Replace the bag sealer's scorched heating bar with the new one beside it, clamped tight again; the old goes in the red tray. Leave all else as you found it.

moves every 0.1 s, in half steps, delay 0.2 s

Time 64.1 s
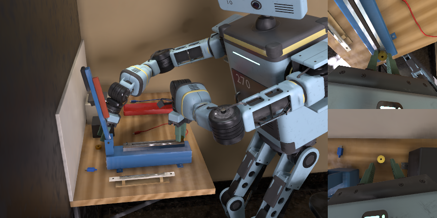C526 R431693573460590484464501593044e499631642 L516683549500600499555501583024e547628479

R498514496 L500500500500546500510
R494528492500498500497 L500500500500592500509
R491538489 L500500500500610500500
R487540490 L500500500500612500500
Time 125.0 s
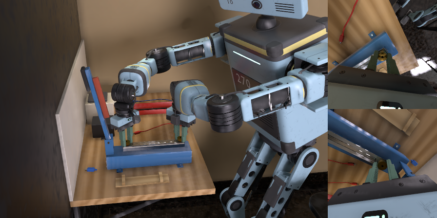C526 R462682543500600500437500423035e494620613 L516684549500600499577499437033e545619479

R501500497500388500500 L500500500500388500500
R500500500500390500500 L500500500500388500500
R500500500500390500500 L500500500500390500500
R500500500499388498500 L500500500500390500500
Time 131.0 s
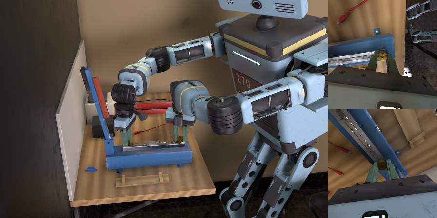C526 R462682543501600500462500408024e494619613 L516684549500600499592499462024e545620479

R499500503500468500509 L500500500500468500509
R499500503500416500500 L500500500500416500500
R500500500500392500500 L500500500500394500500
R502500499500388500500 L500500500500388500500
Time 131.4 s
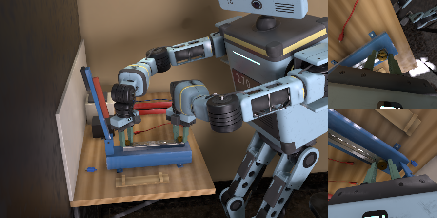C526 R462682543501600500450500414033e494619613 L516684549500600499587499450033e545620479

R502500499500388500500 L500500500500388500500
R500500500499388498500 L500500500498388501500
R498498501499388498500 L500500500498388501500
R500500500500394500500 L501500502500394500500
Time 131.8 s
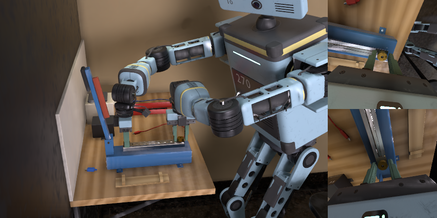C526 R462683543500600500520500402033e494618613 L516684549500600499598500520033e546622479

R500500500500428500500 L500500500501428502500
R500500500500470500467 L500500500500470500467
R500500500500532500500 L499500498500532500500
R500500500501584502500 L500500500500584500500
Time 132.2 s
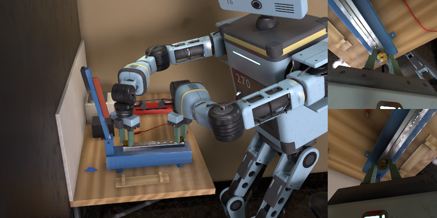C526 R462682543501600500581499441032e494617613 L516684549500600499559501581033e547626479

R500500500500608500500 L500500500500608500500
R500500500500612500500 L500500500500612500500
R498500501500612500500 L500500500500612500500
R498500501500612500500 L500500500500612500500
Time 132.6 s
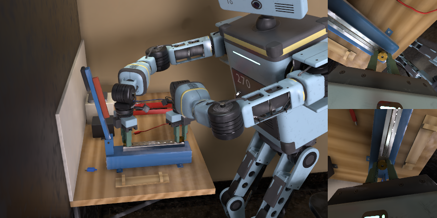C526 R462682543501600500533500406024e494618613 L516684549500600499594500534024e546622479

R498500501500612500500 L500500500500612500500
R498500501500606500500 L500500500500606500500
R498500501500574500500 L500500500500572500500
R498500501500530500510 L500500500500530500510
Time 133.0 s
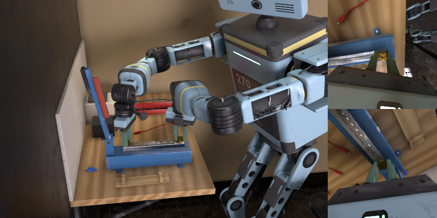C526 R462682543501600500453500412024e494620613 L516684549500600499588500453024e545619479

R499500503500468500509 L500500500500468500509
R501500502500416500500 L500500500500416500500
R502500499500392500500 L500500500500392500500
R499500498500388500500 L500500500500388500500
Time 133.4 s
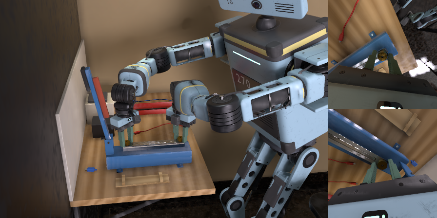C526 R462682543501600500450500414033e494620613 L516684549500600499587499450033e545620479

R500500500500388500500 L500500500500388500500
R500500500500388500500 L500500500500388500500
R500500500500388500500 L500500500500390500500
R500500500502396499500 L500502500500396500500
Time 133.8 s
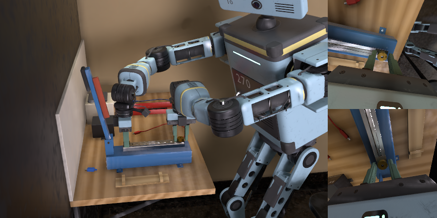C526 R462682543500600500531500405033e494618613 L516684549500600499595500531033e546623479

R500500500502428499500 L500500500498428501500
R500500500500470500467 L500500500500470500467
R500500500500532500500 L500500500500532500500
R500500500500584500500 L500500500500584500500
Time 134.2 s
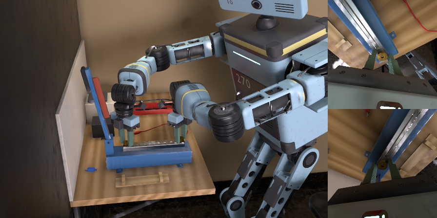C526 R462682543501600500581500441033e494618613 L516684549500600499559501581033e547626479

R500500500500608500500 L500500500500608500500
R500500500501610502500 L500500500500612500500
R500500500501612502500 L500500500500612500500
R500500500500612500500 L500500500500612500500
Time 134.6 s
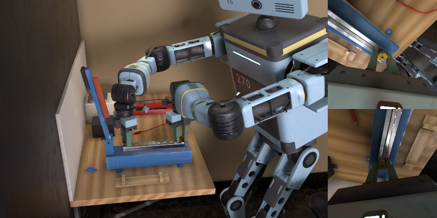C526 R462682543501600500543500410024e494618613 L516684549500600499590500543024e546623479

R498500501500612500500 L500500500500610500500
R498500501500606500500 L500500500500604500500
R500500500500576500500 L500500500500574500500
R500500500500534500508 L500500500500534500510
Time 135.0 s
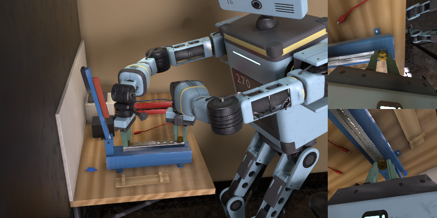C526 R462682543501600500454500411024e494620613 L516684549500600499589499454024e545619479

R500500500500472500500 L500500500500472500509
R500500500500420500500 L501500502500420500500
R500500500500394500500 L500500500500396500500
R500500500500390500500 L500500500500390500500
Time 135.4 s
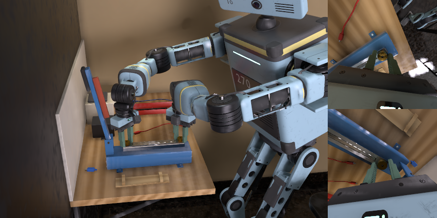C526 R462683543501600500451500413033e494620613 L516684549500600499587499451033e545620479

R500500500500388500500 L500500500500390500500
R500500500500388500500 L500500500500390500500
R500500500500388500500 L499500498498388501500
R500500500500396500500 L500500500500396500500
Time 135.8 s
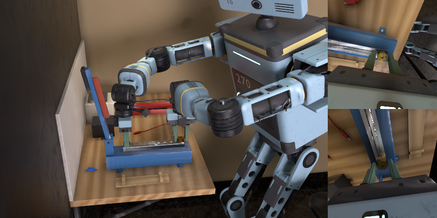C526 R462683543500600500531500405033e494618613 L516684549500600499595500531033e546623479

R500500500500428500500 L500500500500426500500
R500500500500470500467 L500500500500468500467
R500500500500518500500 L500500500500520500500
R500500500500558500500 L500500500500560500500
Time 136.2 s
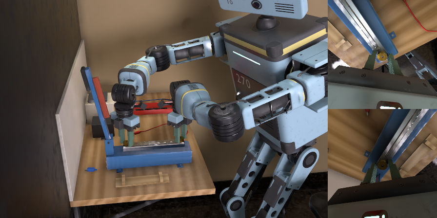C526 R462683543500600500580500440033e494618613 L516684549500600499560500580033e547626479

R500500500500576500500 L500500500500576500500
R500500500500580500500 L500500500500580500500
R500500500500580500500 L500500500500582500500
R500500500500576500500 L500500500500578500500
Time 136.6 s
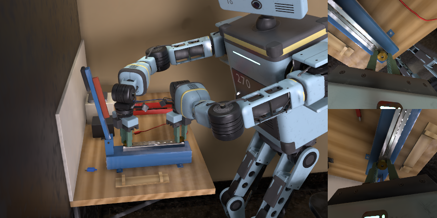C526 R462683543500600500551500414026e494619613 L516684549500600499586500552026e546624479

R500500500500556500500 L500500500500554500500
R500500500500534500500 L500500500500528500500
R500500500500516500500 L500500500500514500500
hold
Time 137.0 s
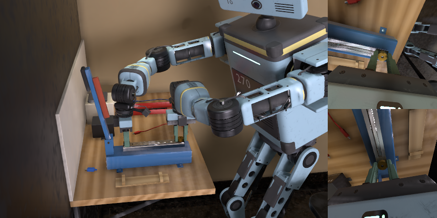C526 R462682543500600500508500400026e494619613 L516684549500600499600500507025e546622479

hold
R498500501500546500500 L500500500500546500500
R498500501500588500500 L500500500500590500500
R500500500500604500500 L500500500500608500500
